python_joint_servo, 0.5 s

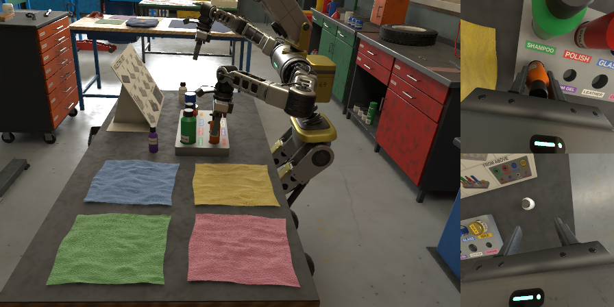R joints 113 53 -86 105 -83 99 -127, 453 -232 1044, 26 0 -97, 0 -100 0, 66. L joints 105 79 -98 126 89 -86 47, 372 311 906, 18 0 -98, 0 -100 0, 36. Torso joints 320. Base. Camera 422 1596 1474, -8 -89 -46, -100 6 6
right.servo_j([1.973, 0.917, -1.499, 1.831, -1.443, 1.727, -2.214])
right.gripper.move(0.066)
left.servo_j([1.830, 1.373, -1.709, 2.203, 1.550, -1.509, 0.826])
left.gripper.move(0.036)
torso.move(0.320)
base.move(0.000, 0.000, 0.000)

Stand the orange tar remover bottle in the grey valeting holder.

left.servo_j([1.817, 1.375, -1.715, 2.205, 1.537, -1.495, 0.827])
left.gripper.move(0.032)
